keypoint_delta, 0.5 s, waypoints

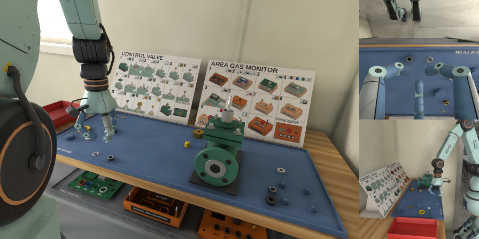R -208 306 517, 1 100 -1, -65 1 76, 28, tips 0 -22 132, 19 11 133, -19 11 133. Base. Camera 1238, 3 41 91, 100 -6 0

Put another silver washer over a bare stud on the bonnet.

R471535506502500498494499503t500500500i500501500m500500500
